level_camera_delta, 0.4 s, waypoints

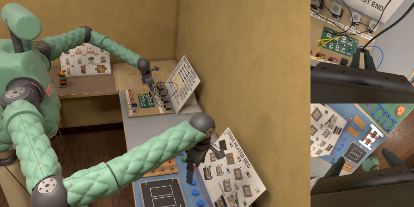R 165 812 756, 0 100 0, -49 0 -87, 110. L -5 1069 1737, 28 96 9, 33 0 -94, 14. Base. Camera 1246, 1 56 83, 100 -2 0

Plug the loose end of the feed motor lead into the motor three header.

R500500500500500500500 L477559583509516468486 B500500500
